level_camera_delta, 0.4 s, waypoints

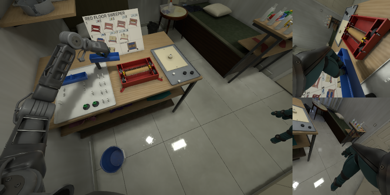R 481 368 79, 0 100 -1, 58 1 81, 96, tips 15 -12 123, 21 106 124, 4 106 125, -13 107 122. L -285 451 579, -18 85 50, -94 0 -33, 0, tips 15 -36 124, 23 -50 125, 7 -52 124, -10 -43 56. Base. Head 19 61. Camera 1444, 0 88 48, 100 0 0

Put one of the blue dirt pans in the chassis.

L608504512501501499500t502490497i500500499m499503498r500500500 B500500500
